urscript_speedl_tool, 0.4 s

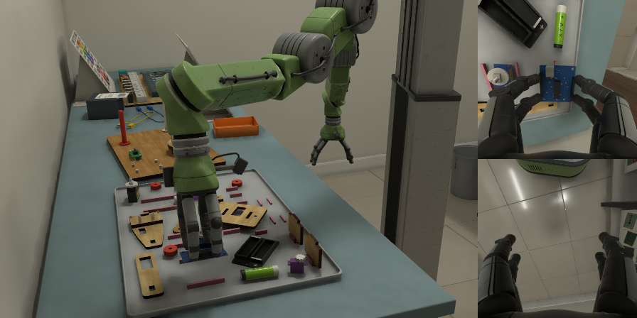R 343 712 1808, 0 100 0, -100 0 -6, 126, tips 18 -74 147, 18 74 147, -18 74 147, -18 -74 147. L -76 419 701, 6 97 -25, 26 -26 -93, 52, tips 18 34 146, 18 -34 146, -18 -34 146, -18 33 146. Base. Camera 1314, -1 36 93, 100 3 0

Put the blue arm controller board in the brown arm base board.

speedl(in_tool([0.000, 0.000, 0.000, 0.00, 0.00, 0.00]), a=5) # right
rq_move(0) # right
set_thumb([0.000, 0.000, 0.000]) # right
set_index([0.000, 0.000, 0.000]) # right
set_middle([0.000, 0.000, 0.000]) # right
set_ring([0.000, 0.000, 0.000]) # right
speedl(in_tool([-0.002, 0.001, -0.076, 0.00, 0.00, 0.00]), a=5) # left
rq_move(181) # left
set_thumb([0.000, 0.000, 0.000]) # left
set_index([0.000, 0.000, 0.000]) # left
set_middle([0.000, 0.000, 0.000]) # left
set_ring([0.000, 0.000, 0.000]) # left
set_base([0.000, 0.000, 0.000])
